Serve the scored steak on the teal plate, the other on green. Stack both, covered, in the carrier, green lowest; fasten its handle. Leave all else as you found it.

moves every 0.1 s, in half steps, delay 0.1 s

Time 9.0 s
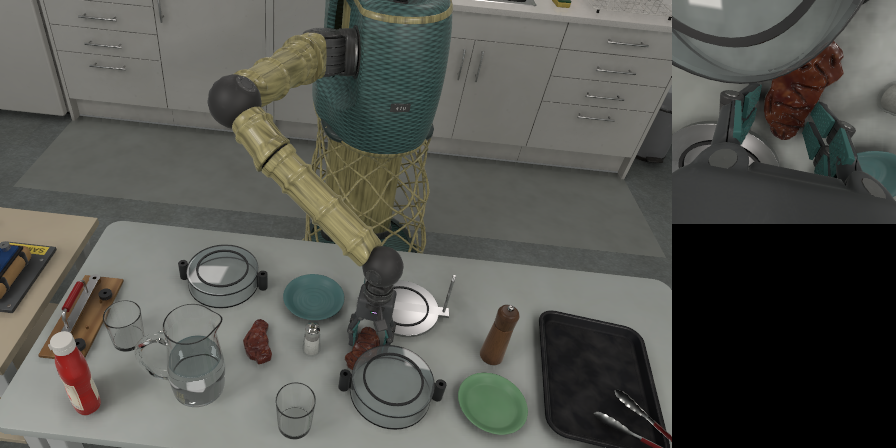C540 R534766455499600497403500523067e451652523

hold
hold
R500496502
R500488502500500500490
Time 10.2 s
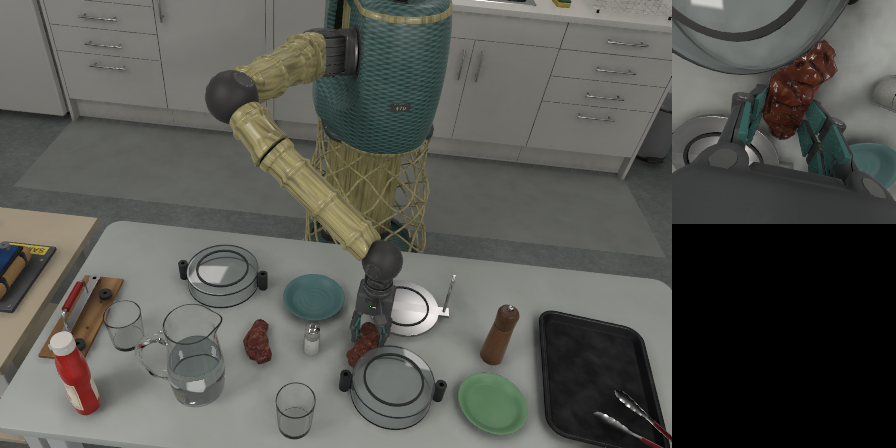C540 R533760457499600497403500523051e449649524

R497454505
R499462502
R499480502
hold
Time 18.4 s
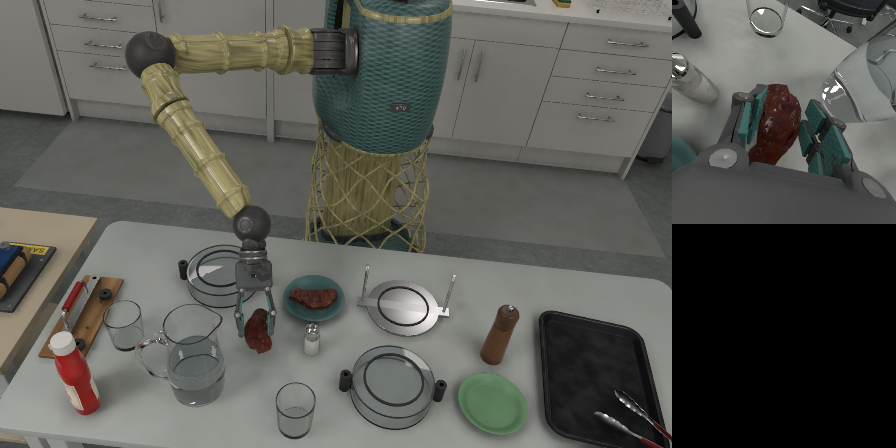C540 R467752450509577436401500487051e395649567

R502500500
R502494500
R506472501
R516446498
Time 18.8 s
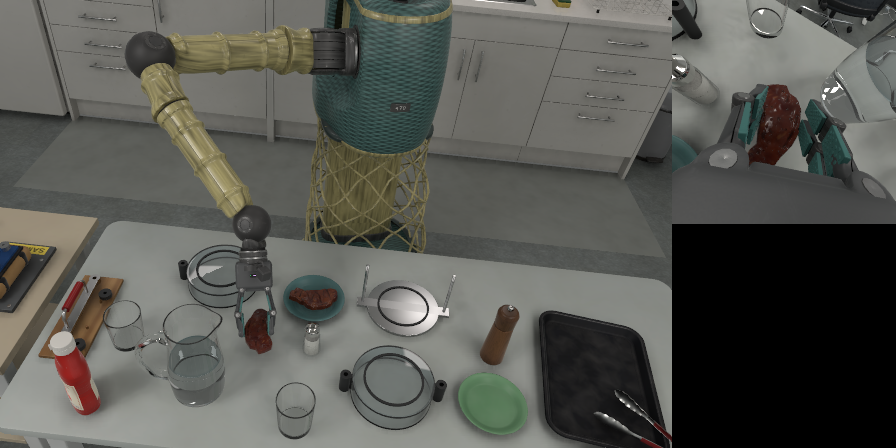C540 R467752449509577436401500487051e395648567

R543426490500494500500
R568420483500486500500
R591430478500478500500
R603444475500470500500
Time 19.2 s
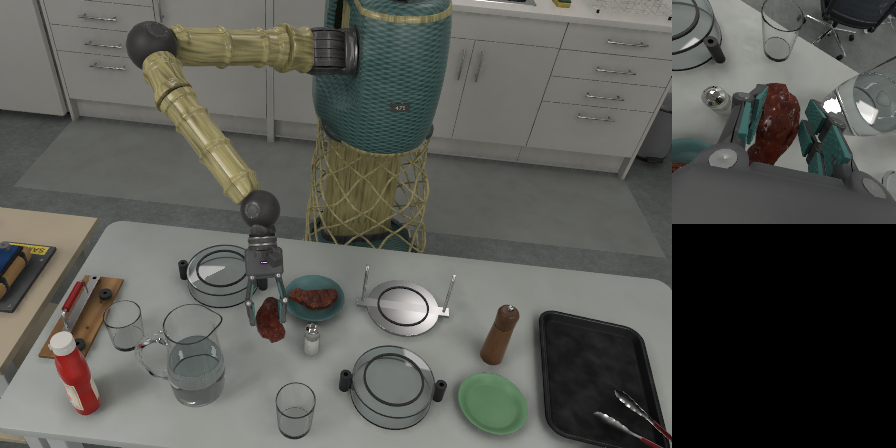C540 R476737447512576437402500481051e398641565

R611456473500464500500e560456452
R615466472500462500500e565468447
R617474472500462500500e569478444
R619480471500462500500e567492445
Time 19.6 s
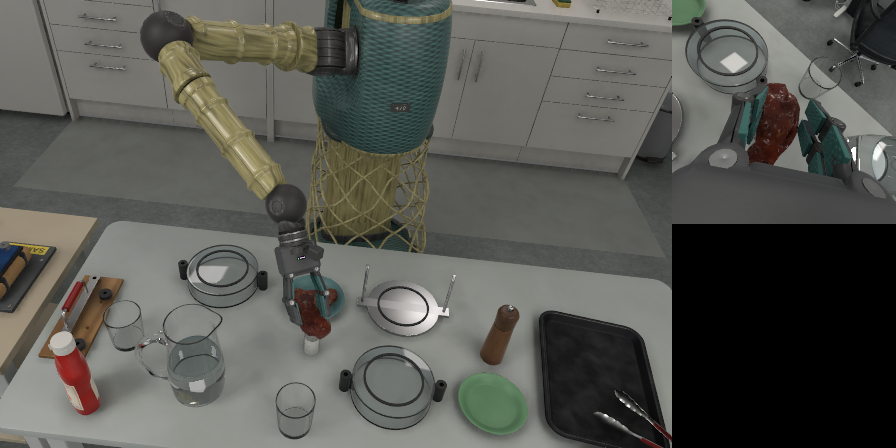C540 R500727441528577442410500457051e411631555

R619486471500462500500e561514444
R619490471500464500500e553534446
R617494472500464498500e552550444
R617498472500462498500
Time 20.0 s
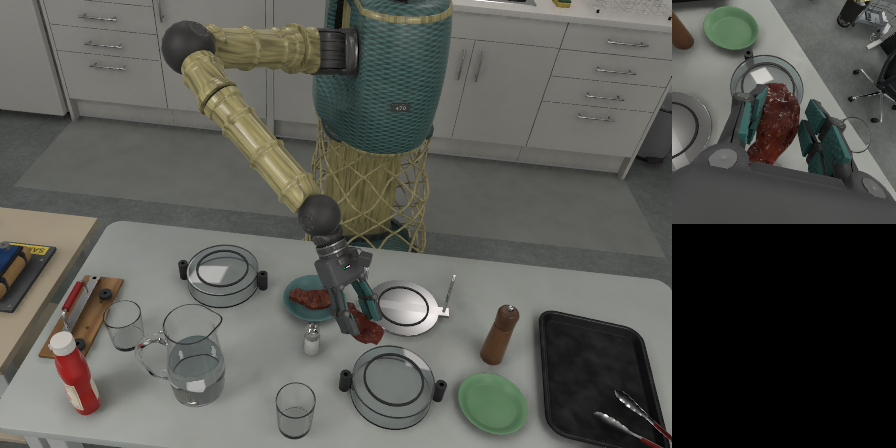C540 R526724434542577453425500433051e426633542

R619500471498462499500
R619506471498462499500
R617510472500462500500
R615514472500462500500
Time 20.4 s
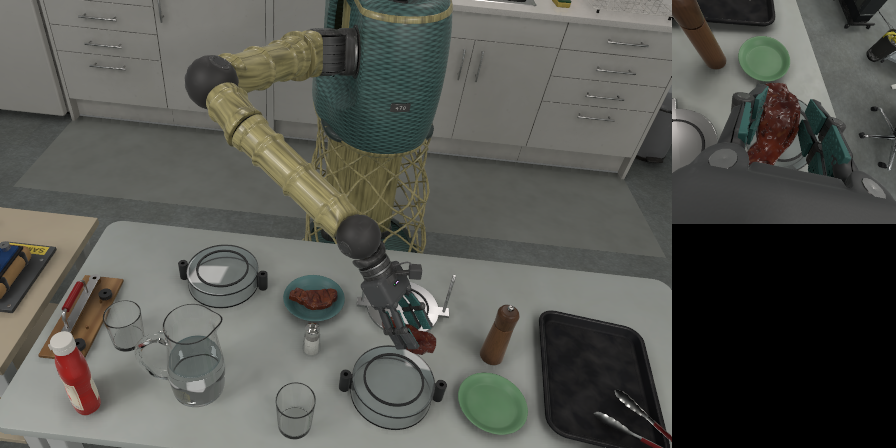C540 R552724427555577467448500415051e440647529

R615520472498464499500
R615526474498464499500
R611534473500466500500
R607544474500468500500
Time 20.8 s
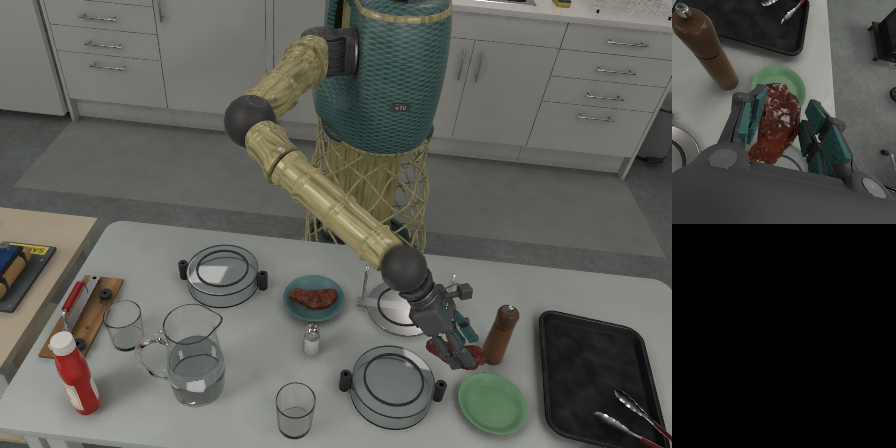C540 R578728421562577484475500403051e463663518

R593560477498476499500
R576570482498484499500
R545564489498492500500
R519552495
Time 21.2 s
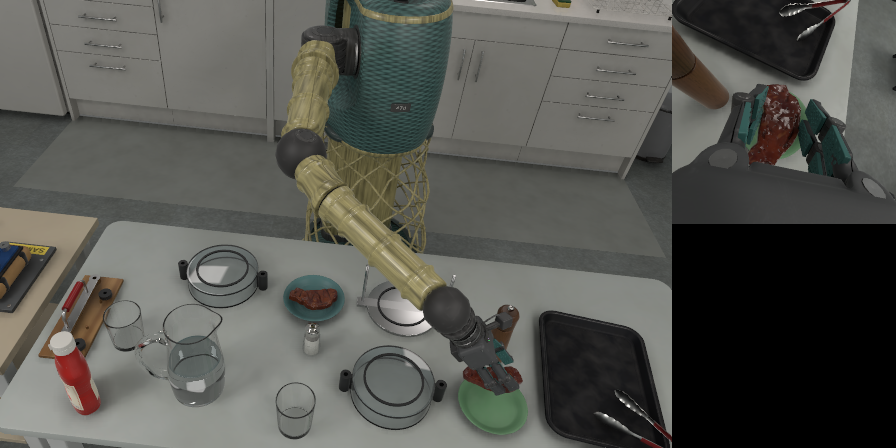C540 R599741415565576497495501400051e491678513

R503528497
R502508500
hold
hold
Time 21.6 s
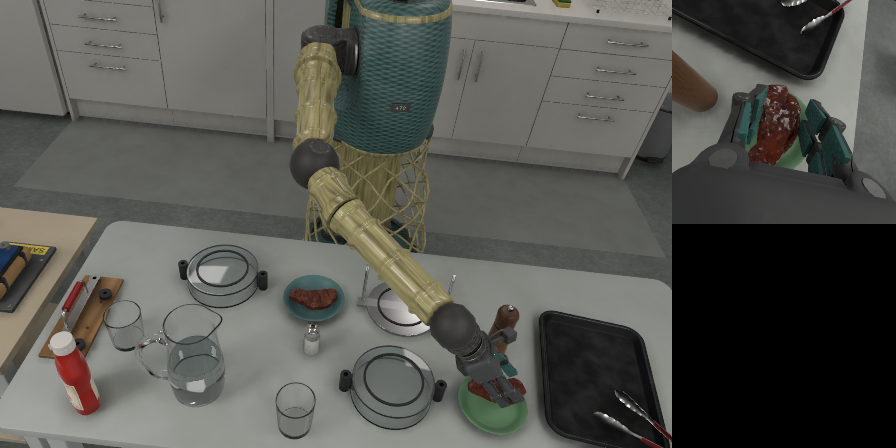C540 R601748415564576497495500400051e496683513

R496498501
hold
R498508500
R499528504
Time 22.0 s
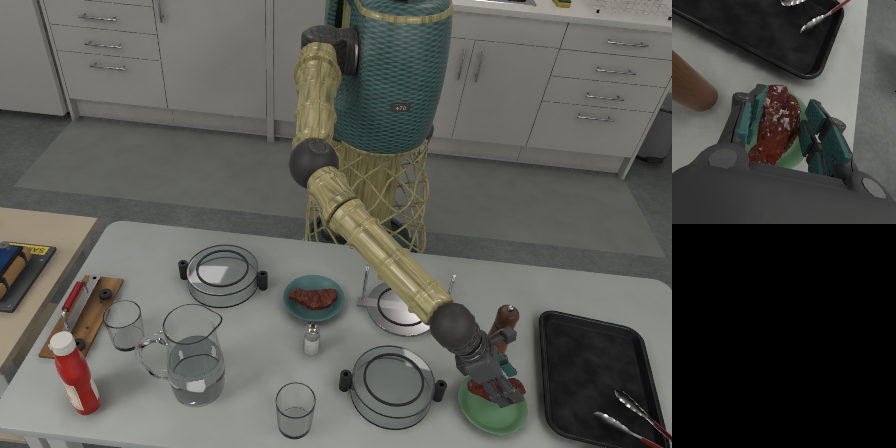C540 R601748415564577497495500400051e496683513

R499544504
R499548502
R498540500
R500528500
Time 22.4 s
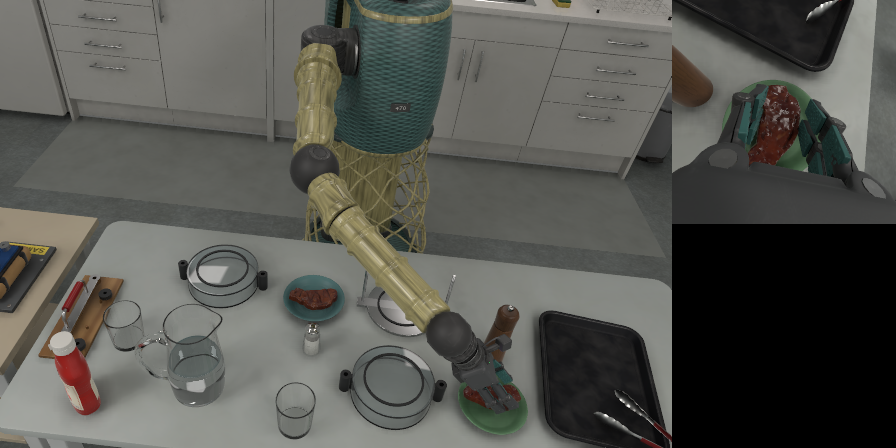C540 R601757415564577497495500400051e497687514

R500518500
R500508500
hold
hold
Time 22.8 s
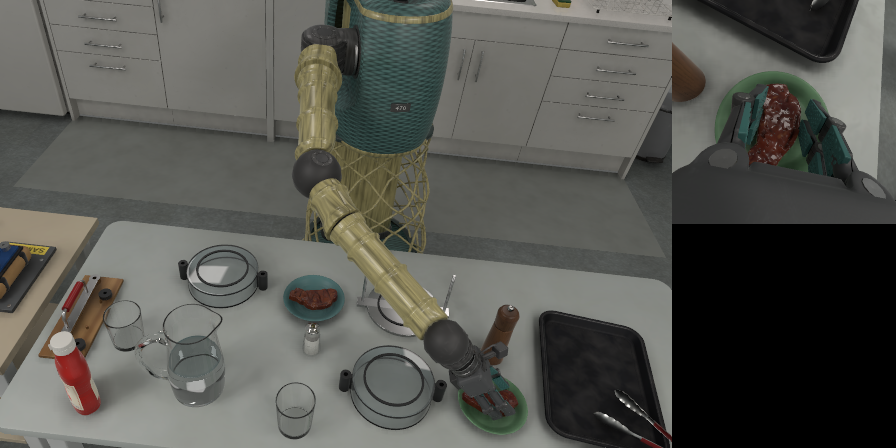C540 R601761415564577497495500400051e498690514

R500498500500500500514
hold
hold
hold
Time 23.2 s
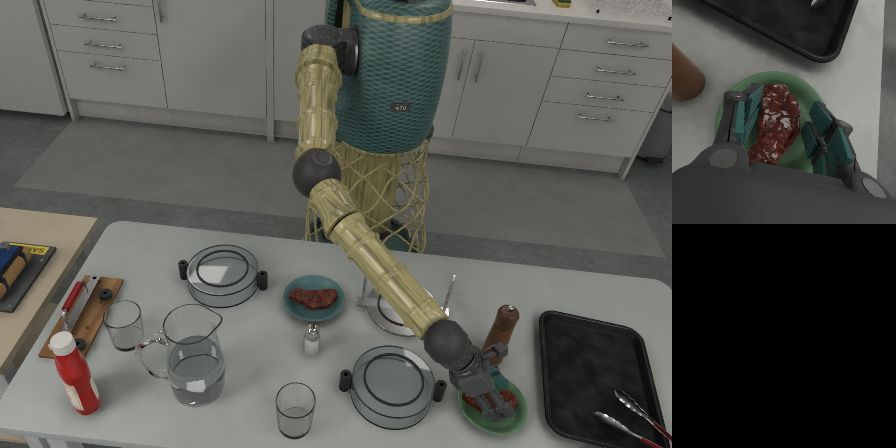C540 R601761415564577497495500400065e498690514

R500496502
R500476502
R498452500498500500500e483464496
R491436506486496501500e455444494
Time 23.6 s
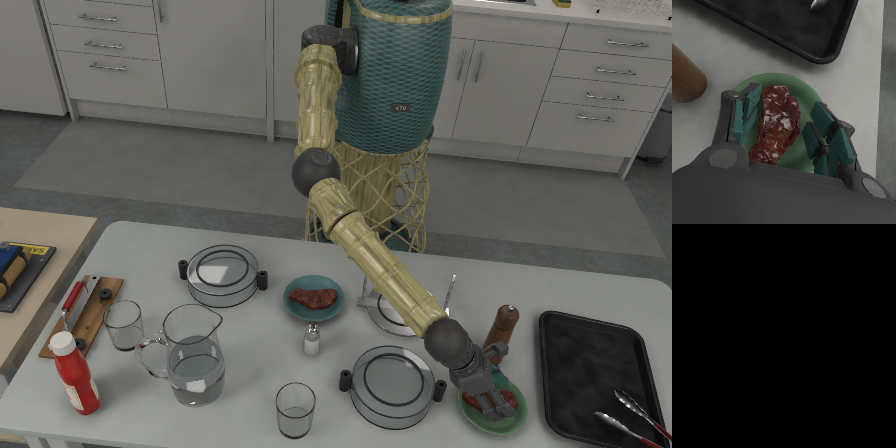C540 R601759415564577497495500400065e497689514

R483434514471492501460e421442499
R471446526454488505460
R462462532440484508460
R465470533442484508466
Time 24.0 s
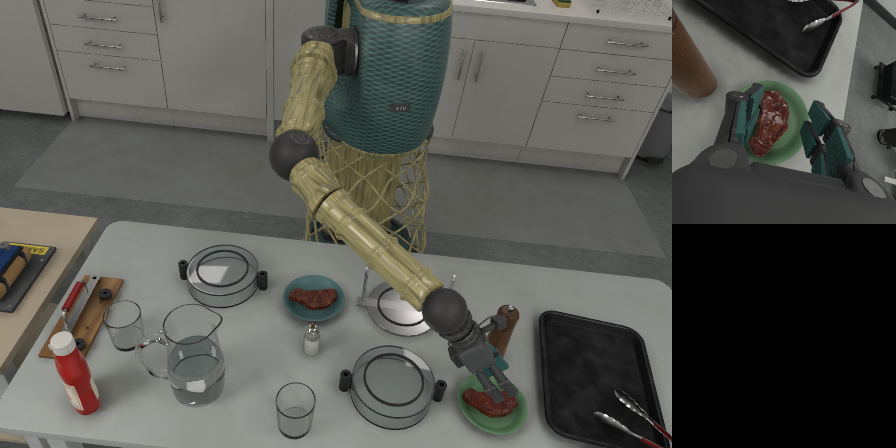C540 R597746418563576483501478402050e481676514

R476482527461490507500
R484492518473494507500
R485496514477494508500
R483494514479494507500
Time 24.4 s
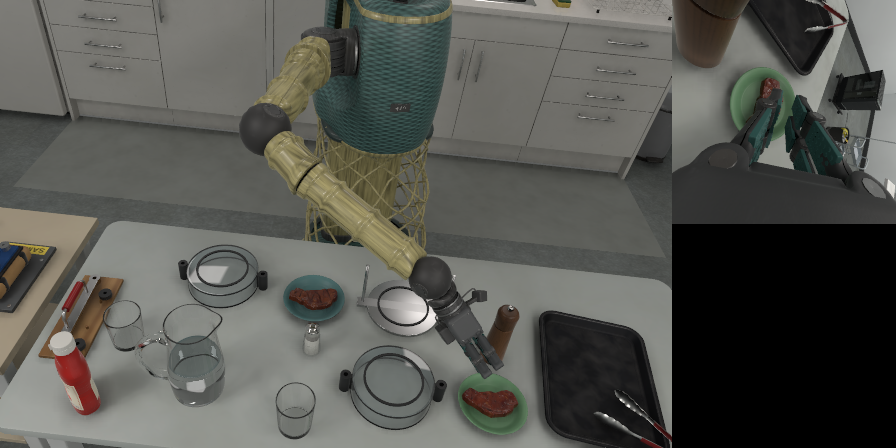C540 R591742424560571463511447416016e468662517

R483492514477496508500
R485494516477496508500
R486494518478494510500
R484498518478494510500
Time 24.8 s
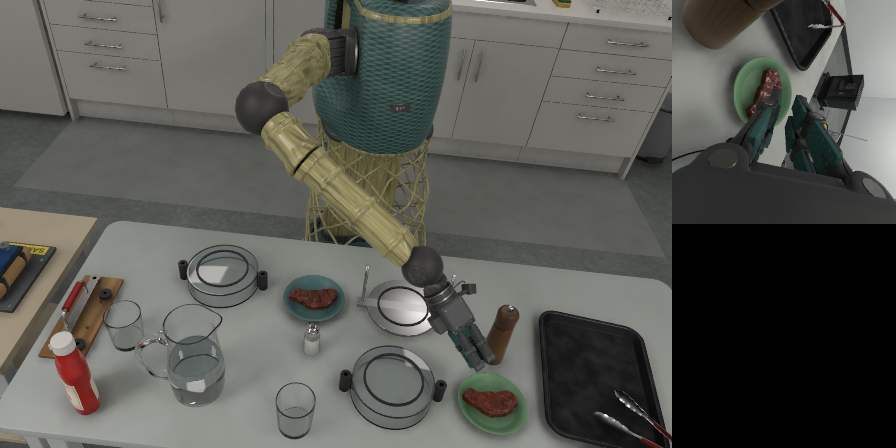C540 R587740427558567453517434427016e466650518

R483502516478496510500
R483504516476496512500e446560507
R483502514476496512500e446574507
R485500516476496510500e449570510
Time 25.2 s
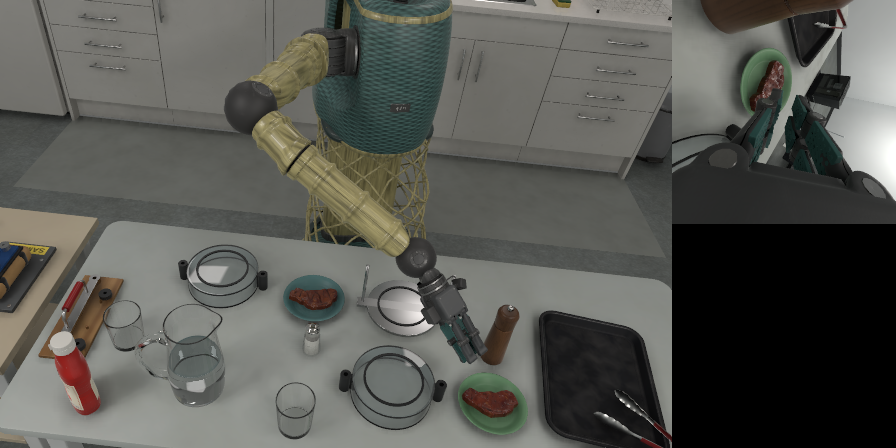C540 R583741431555562444526424440016e459655520

R487510515478498510500e465554508
R491528514482498509500e481546505
R496526509487498505500e490530502
R499514506495500503500e496518501
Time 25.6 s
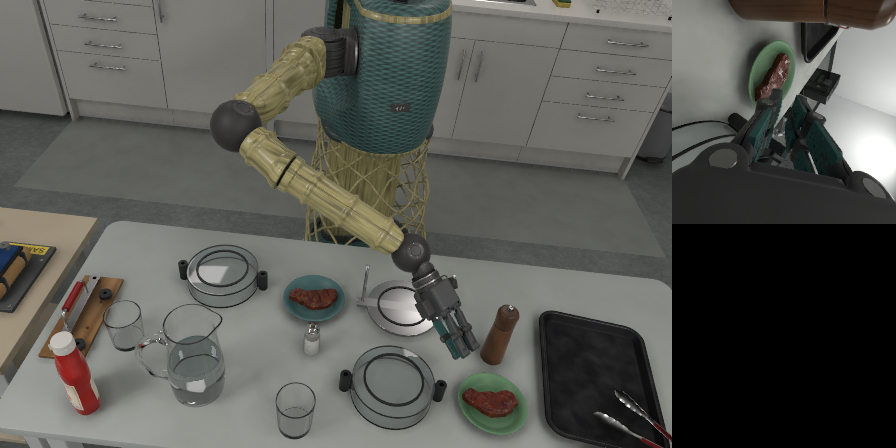C540 R581743434551557436533418454016e451667522

Re500504500
hold
R502500500
R506516499
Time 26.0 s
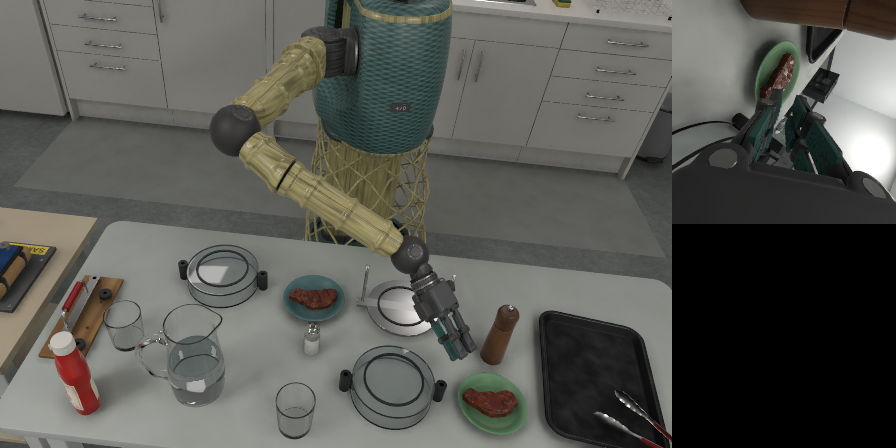C540 R580745435550556434534417456016e451669522

R510544500
R516564500
R518574500
R520564491500500498500
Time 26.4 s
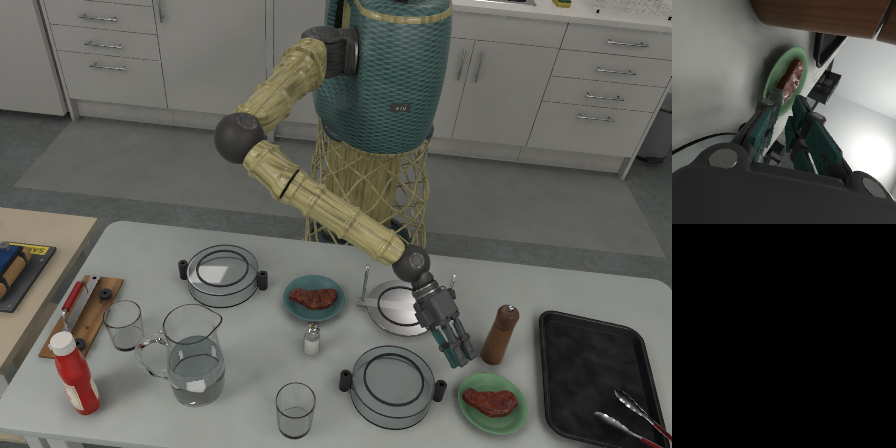C540 R583754435550556434535417456016e454675521

R522546482
R518526481
R510512489
R503504495
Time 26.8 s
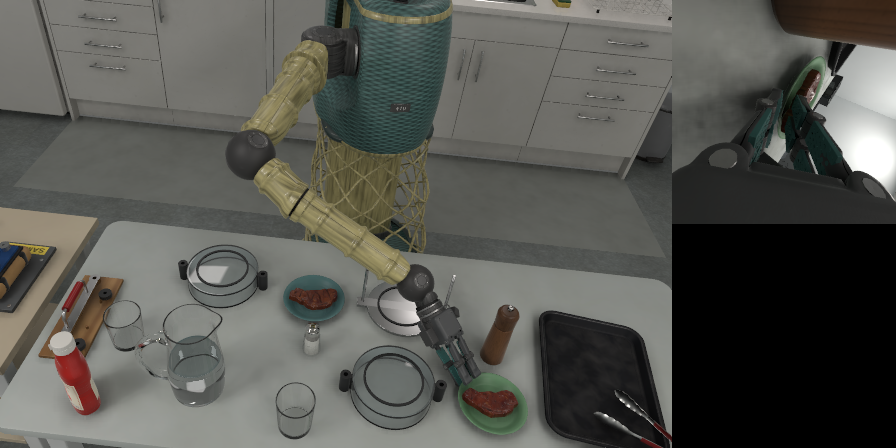C540 R587765432551556434534417456016e460683519

hold
hold
R501502498500500500485
hold
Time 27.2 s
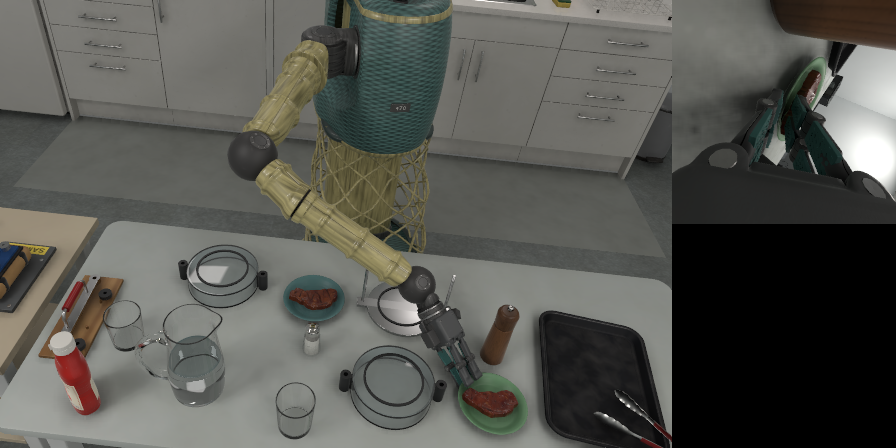C540 R587765431551556434534417456015e460683519

hold
hold
R499494502
R500478500e492492502
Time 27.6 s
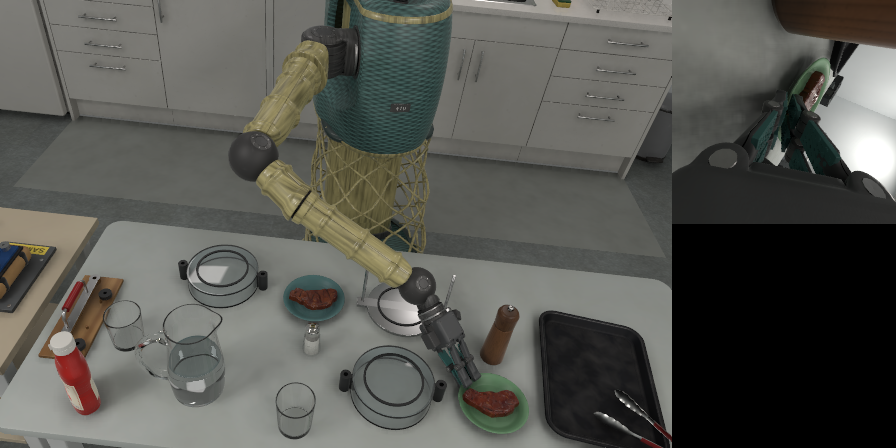C540 R587765431551556434534417456005e461683519

R500464500
R500458500
R500462502
R500478502
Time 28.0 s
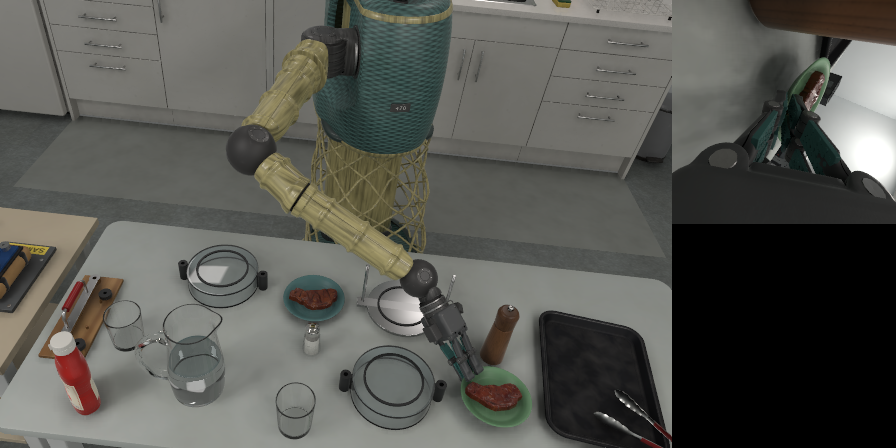C540 R587758431551556434534417456005e460679519

hold
hold
hold
R496468501
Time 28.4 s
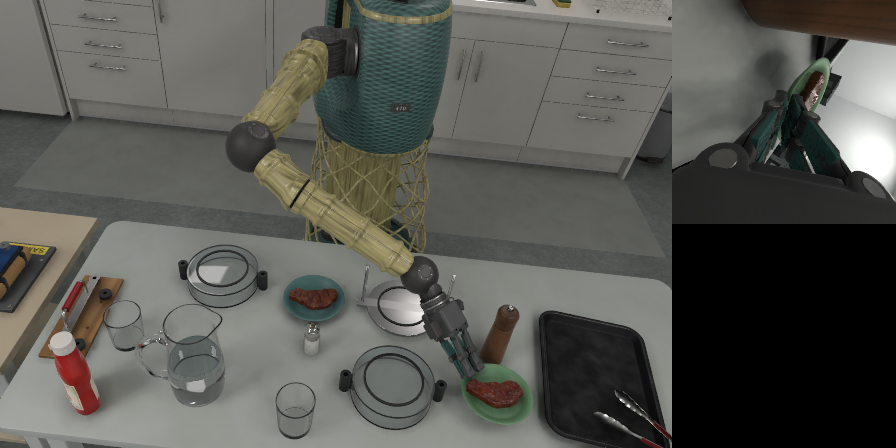C540 R587756431551556435534417455005e459677519

R492436500
R477412499498504500500e475440508
R463402501500508500500e463434515
R447404501500512500500e455438519
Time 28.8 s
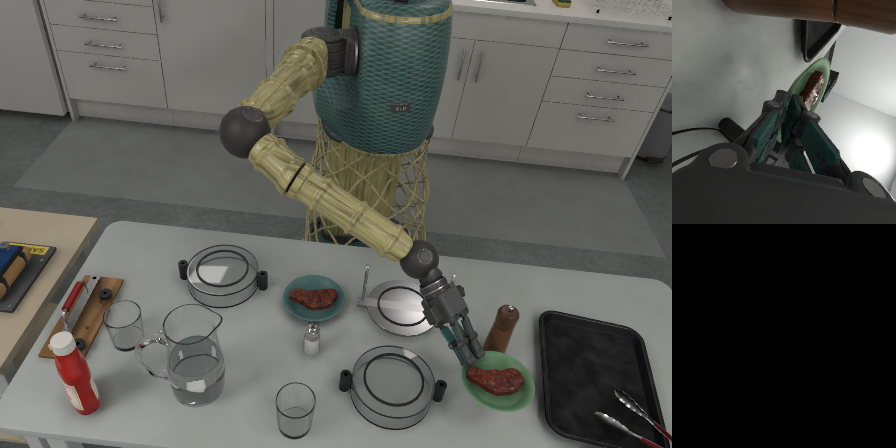C540 R584742431549556433533417455005e456668520

R435408502500514500500e446442525
R423416504500516498500
R415424506500518498500
R410430510498520500500
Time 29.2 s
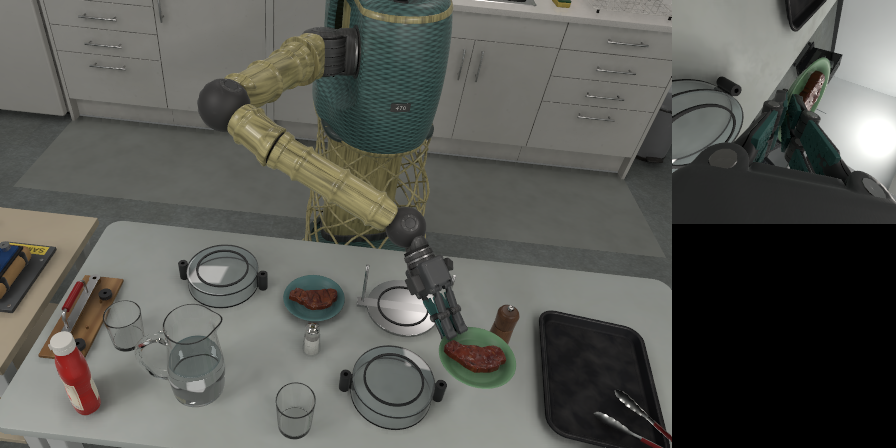C540 R568723432542556428527417452005e444655525

R407436516500520500500
R407442525500520500500e431476546
R405448531500518500500e431486548
R408454543500518500500e428486552
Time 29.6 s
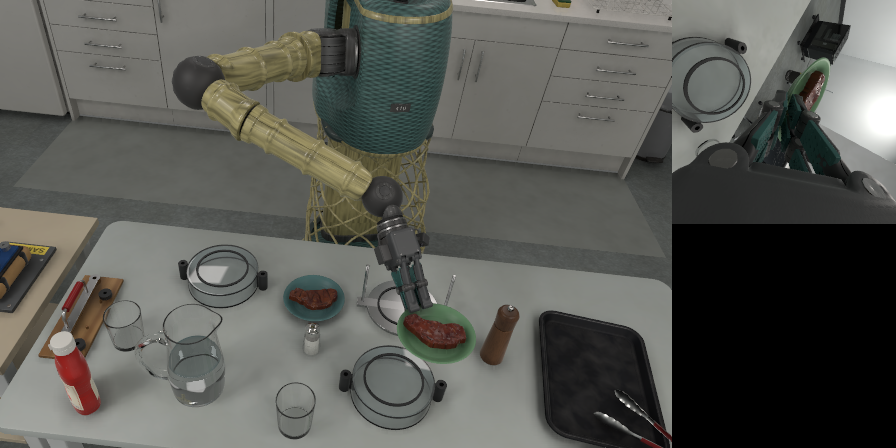C540 R548709436531556423520417448005e430648535

R413458556500520500500e433488553
R430466575498520500500e437492552
R450478590498520500500e451496543
R477492602500520500500e473498525
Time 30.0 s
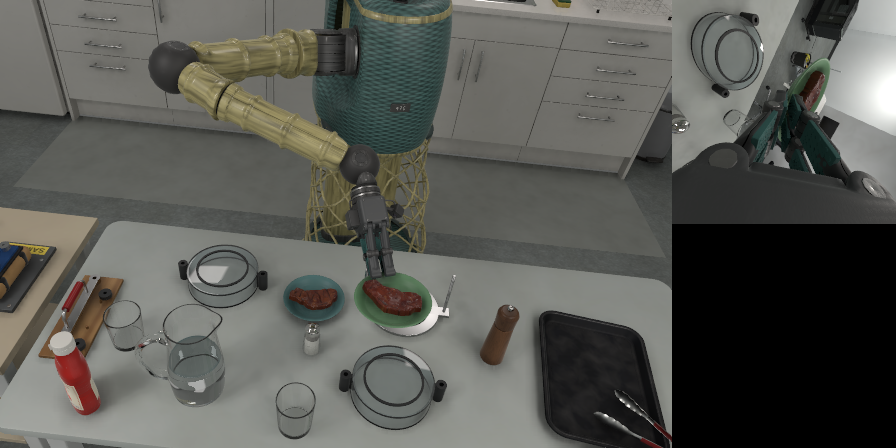C540 R530701451520555419512417446005e414645547

R506502608500520500500e500498502
R532514605500520502500e527494477
R549522599500520502500e553492456
R560528593500520500500e575490443
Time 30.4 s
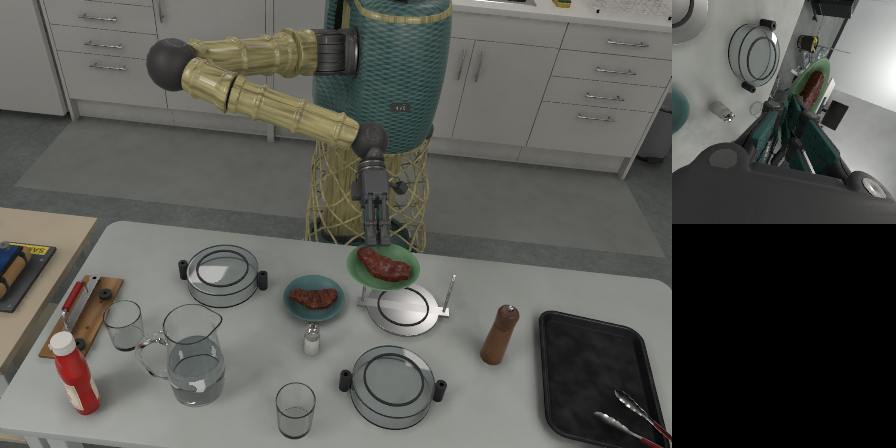C540 R533702474507555417504417445005e413644548

R566532587500518500500e589496433
R571538581500518500500
R572546577500518500500
R570558569500514500500
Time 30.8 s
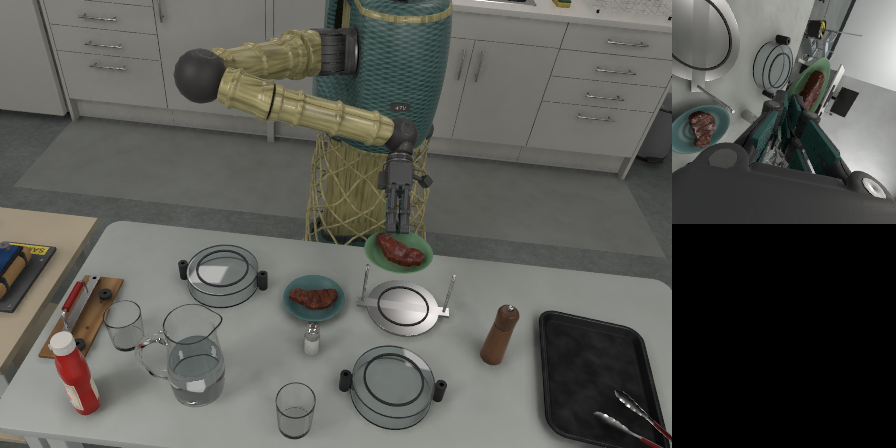C540 R547709492496556417496417445005e431643535

R563562557500508500500
R544562539500504500500e575542461
R526552521
R510528508
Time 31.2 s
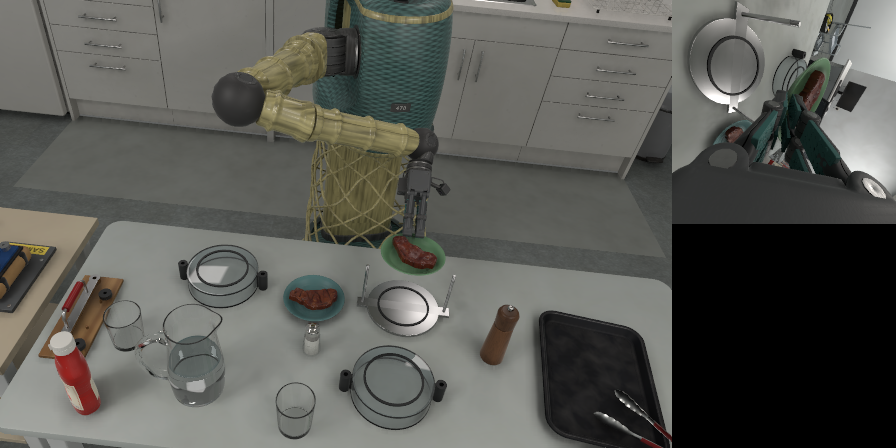C540 R559722503490556418493417445005e453650523

R505508503
hold
hold
R498498500
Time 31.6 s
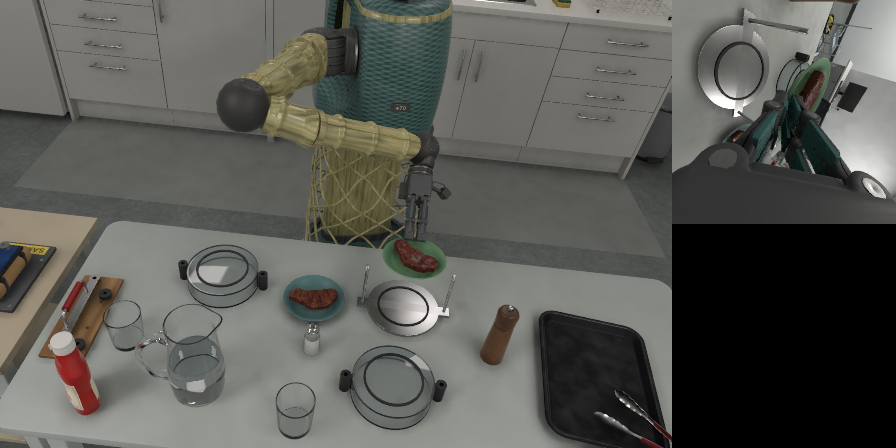C540 R560725503491556418493417445005e456652521

R498498500
R498512500
R498538499
R498564499
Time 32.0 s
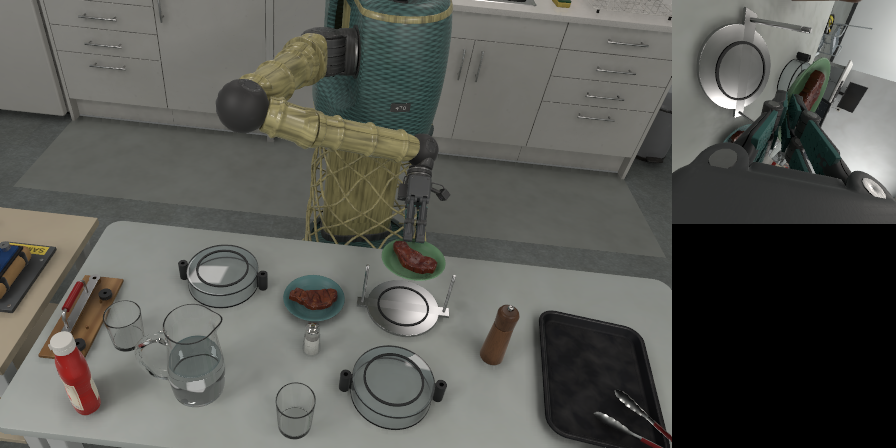C540 R559727503491556418493417445005e455653521

R498580500e514554490
R499588502e514562490
R500590500
R502584500
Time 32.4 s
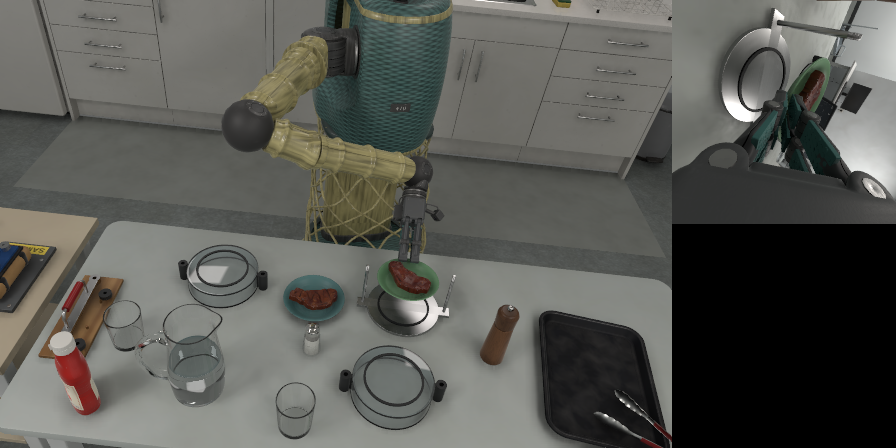C540 R558745503490556417493417445005e458664519

R500574502
R500558502
R500540502
R500522502
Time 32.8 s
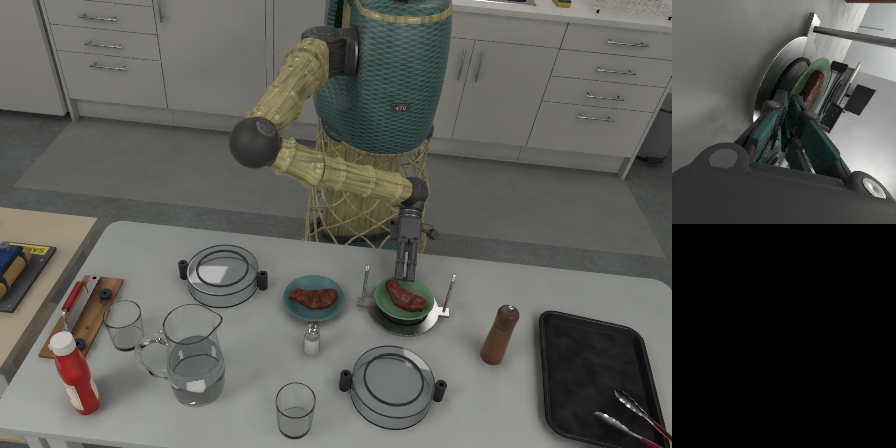C540 R559761503491556417493417445005e462674518

hold
R500500500
hold
hold
R500500500500500500510
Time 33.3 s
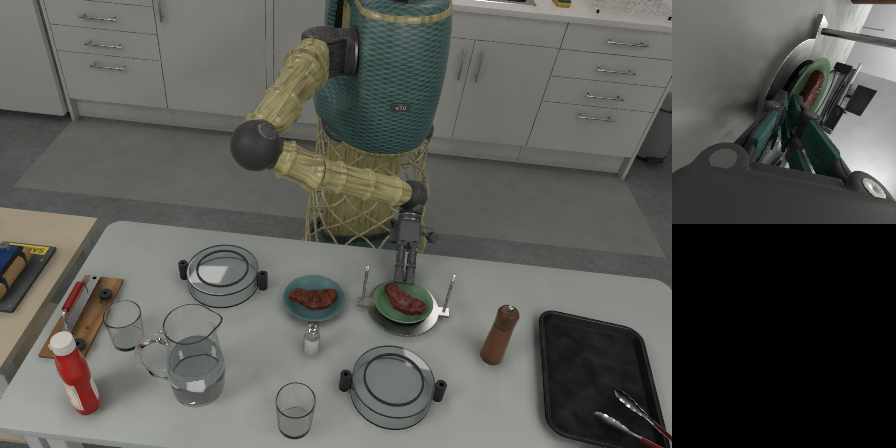C540 R559763503491556418493417445005e462675518

hold
hold
R500502502
R501494512
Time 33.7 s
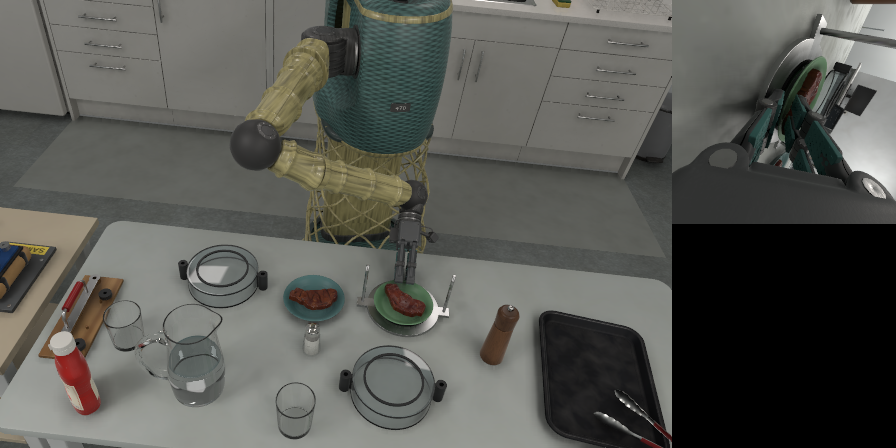C540 R559762503491556417493417445015e462675518

R504480532
R506462540e506492499
R506444532e501478498
R510422514503504495500
